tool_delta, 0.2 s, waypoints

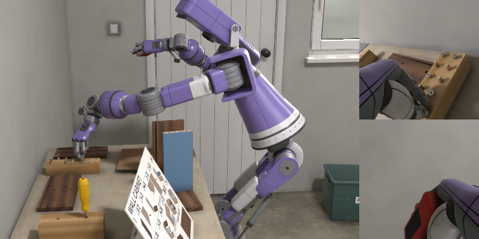R -190 399 2432, -54 34 77, -84 -16 -52, 33, tips 0 21 122, 25 65 125, 7 74 126, -14 66 121. L -406 729 1873, -2 100 -4, 42 4 91, 0, tips 15 -40 125, 24 -52 125, 6 -54 125, -10 -40 62. Base. Camera 791, 0 29 96, 100 1 0

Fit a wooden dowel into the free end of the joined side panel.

R499500499500500500485t514549477i495473487m498480493r503492498 L500500496t500495498i499503499m500503499r500499499 B500500500
